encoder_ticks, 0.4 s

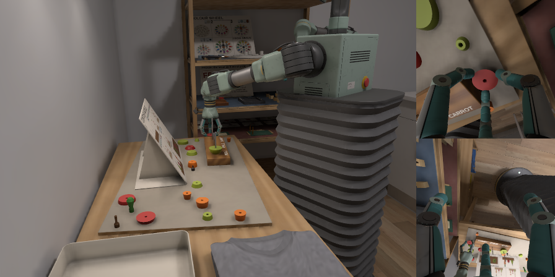R joints 110 59 -87 131 -111 121 82, 349 -263 1137, 0 0 -100, -64 77 0, 142, tips 0 -82 147, 71 41 147, -71 41 147. L joints 74 10 -87 46 -130 94 -28, 631 112 851, 0 0 -100, 81 -59 0, 45, tips 0 29 146, 27 -16 147, -27 -16 146. Torso joints 427. Base. Camera -546 1075 1306, 74 -60 -30, -63 -77 -3
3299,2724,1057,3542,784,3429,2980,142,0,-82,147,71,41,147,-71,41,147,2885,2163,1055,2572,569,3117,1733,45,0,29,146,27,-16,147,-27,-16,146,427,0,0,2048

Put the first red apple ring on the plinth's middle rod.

3299,2724,1057,3542,784,3429,2980,142,0,-82,147,71,41,147,-71,41,147,2964,2220,1066,2710,554,3232,1774,30,0,24,145,21,-13,145,-21,-13,145,427,0,0,2048
